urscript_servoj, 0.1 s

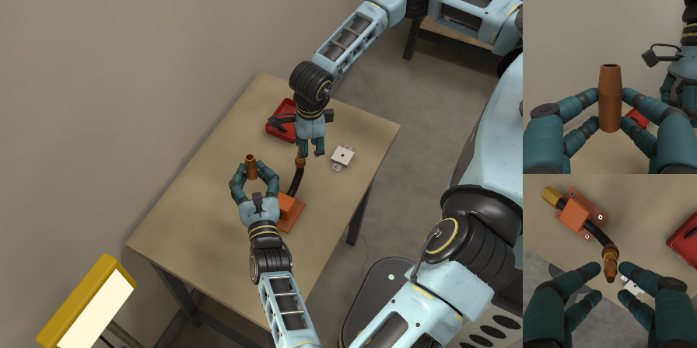R joints 90 19 -102 95 -91 78 -52, 441 -17 984, 0 0 -100, 62 -79 -1, 18, tips 18 -17 131, 19 17 131, -19 17 131, -19 -17 131. L joints 29 69 -63 112 -139 -23 -73, 499 141 1048, 64 -77 0, -77 -64 0, 19, tips 19 18 130, 19 -17 130, -19 -17 130, -19 18 130. Torso joints 786. Base. Camera 162 584 1904, 31 -44 -84, -86 -50 -6
servoj([1.5698, 0.3364, -1.7759, 1.6551, -1.5871, 1.3616, -0.9141]) # right
rq_move(213) # right
set_thumb([0.018, -0.017, 0.131]) # right
set_index([0.019, 0.017, 0.131]) # right
set_middle([-0.019, 0.017, 0.131]) # right
set_ring([-0.019, -0.017, 0.131]) # right
servoj([0.4981, 1.2092, -1.1062, 1.9510, -2.4336, -0.3967, -1.2742]) # left
rq_move(211) # left
set_thumb([0.019, 0.018, 0.130]) # left
set_index([0.019, -0.017, 0.130]) # left
set_middle([-0.019, -0.017, 0.130]) # left
set_ring([-0.019, 0.018, 0.130]) # left
set_torso([0.786])
set_base([0.000, 0.000, 0.0000])

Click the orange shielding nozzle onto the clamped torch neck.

servoj([1.5656, 0.3415, -1.7730, 1.6221, -1.5824, 1.3675, -1.5808]) # right
rq_move(214) # right
rq_move(245) # left
set_thumb([0.019, -0.008, 0.117]) # left
set_index([0.018, 0.023, 0.103]) # left
set_middle([-0.020, 0.024, 0.101]) # left
set_ring([-0.020, -0.022, 0.102]) # left
